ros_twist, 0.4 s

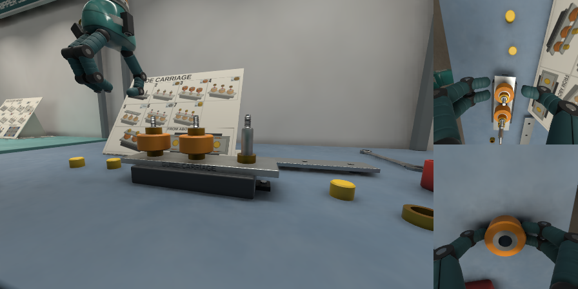R 632 -462 7, 0 0 -100, -7 -100 0, 50, tips 0 -36 136, 12 31 130, -12 32 132. L 425 290 153, 1 0 -100, 100 1 1, 46, tips 0 32 129, 12 -31 131, -12 -31 131. Base. Camera 182 26 102, 95 27 -14, 27 -96 0

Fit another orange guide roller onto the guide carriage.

right_twist: {linear: {x: -0.015, y: 0.033, z: 0.041}, angular: {x: 0.00, y: 0.00, z: -0.08}}
right_gripper: {position: 0.036}
right_thumb: {thumb_x: 0.000, thumb_y: 0.000, thumb_z: 0.000}
right_index: {index_x: 0.000, index_y: 0.000, index_z: 0.000}
right_middle: {middle_x: 0.000, middle_y: 0.000, middle_z: 0.000}
left_twist: {linear: {x: 0.000, y: 0.000, z: 0.000}, angular: {x: 0.00, y: 0.00, z: 0.00}}
left_gripper: {position: 0.046}
left_thumb: {thumb_x: 0.000, thumb_y: 0.000, thumb_z: 0.000}
left_index: {index_x: 0.000, index_y: 0.000, index_z: 0.000}
left_middle: {middle_x: 0.000, middle_y: 0.000, middle_z: 0.000}
cmd_vel: {linear: {x: 0.000, y: 0.000}, angular: {z: 0.000}}
